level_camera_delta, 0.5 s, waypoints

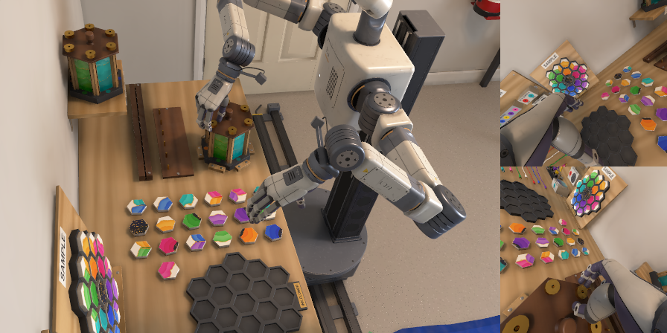R 3 1034 1099, 0 100 1, -64 1 -77, 35, tips 15 22 124, 24 71 125, 6 72 125, -10 41 66, -21 39 60. L 155 889 688, 0 100 0, 98 0 21, 96, tips 15 12 123, 21 -106 124, 4 -106 125, -13 -107 122, -28 -104 102. Base. Camera 1197, 8 74 67, 99 -11 0

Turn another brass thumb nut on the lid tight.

R498500499499399499500t500500500i500500500m500500500r500500500l500500500 L500500500 B500500500
